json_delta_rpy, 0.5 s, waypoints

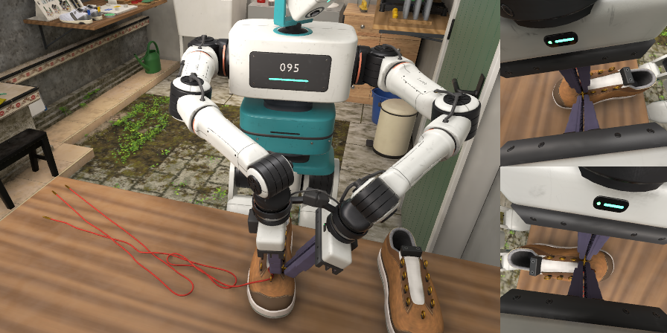R 541 13 79, -17 7 -98, 99 1 -17, 4. L 540 47 73, -15 -47 -87, -98 -1 18, 4. Base. Camera 1118 31 695, -83 -11 -54, -14 99 1

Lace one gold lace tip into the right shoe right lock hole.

{"right": {"position": {"x": 0.0, "y": 0.1, "z": 0.1}, "rotation": {"roll": -0.1, "pitch": 0.5, "yaw": 0.0}, "grip": 0.15}, "left": {"position": {"x": 0.1, "y": 0.0, "z": 0.0}, "rotation": {"roll": 0.1, "pitch": -0.1, "yaw": 0.0}, "grip": 0.00}, "base": {"forward": -0.1, "left": 0.0, "turn_left": 0.0}}
